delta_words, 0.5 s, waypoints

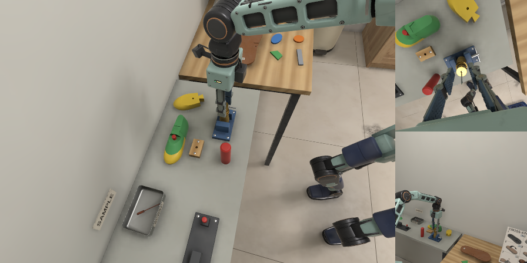R 24 550 412, -1 100 0, 40 0 92, 38. Camera 1472, -9 86 51, 99 11 0

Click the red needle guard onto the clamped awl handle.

R up 72 near 3 ccw 1 tipleft 1 open 20
